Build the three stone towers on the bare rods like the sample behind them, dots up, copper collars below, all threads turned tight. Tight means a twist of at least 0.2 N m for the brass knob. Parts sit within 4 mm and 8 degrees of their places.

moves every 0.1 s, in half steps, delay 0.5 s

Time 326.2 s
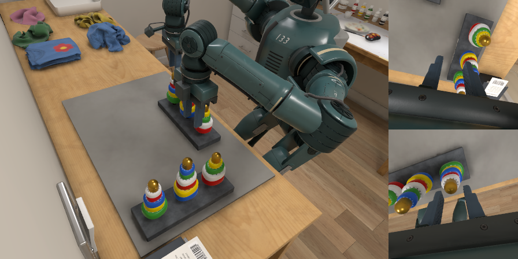C544 R490624462500600500451500587035e514564532 L505615377500600500558500418035e567584343

R484496588502426499540
R483500591502428499540
R483504595500428500539
R483506600500430500500
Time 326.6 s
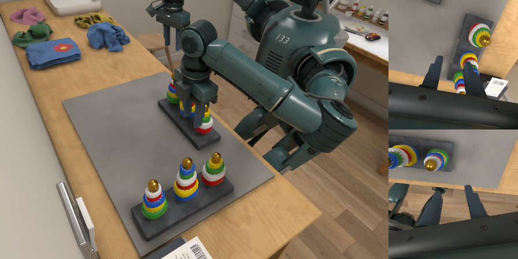C544 R487613477500600500416500554044e516564545 L505615377500600500558500418035e567584343

R484508597500440500500
R483512595502450499500e533524553
R485510583502464499500
R489506560501480502500
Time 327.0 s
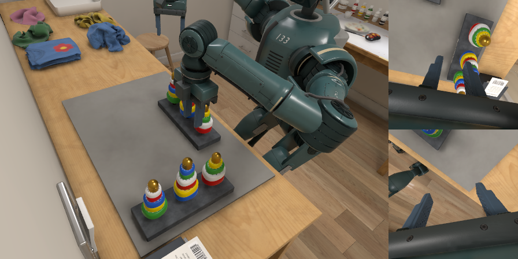C544 R484611496500600500400500502080e520569560 L505615377500600500558500418035e568584343

R495504532
R498502513
R499500503502500499500
hold
